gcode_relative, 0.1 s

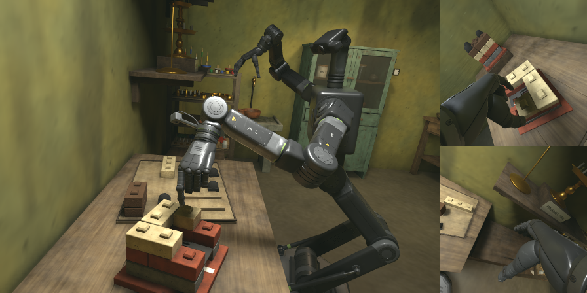R 406 -162 1240, 0 0 -100, 100 0 0, 96, tips 15 -12 123, 21 106 124, 4 106 125, -13 107 122, -28 104 102. L 412 662 982, 1 0 -100, -8 -100 0, 46, tips 15 -5 125, 15 -89 125, 6 -43 74, -10 -40 66, -22 -39 59. Base. Camera 215 1278 1324, 19 -93 -31, -97 -23 8

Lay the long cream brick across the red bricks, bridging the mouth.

T1 G91 G1 X0.9 Y-2.0 Z-0.6
T2 G91 G1 X0.5 Y-1.5 Z0.8
M100 (base) -1.0 4.2 0.0
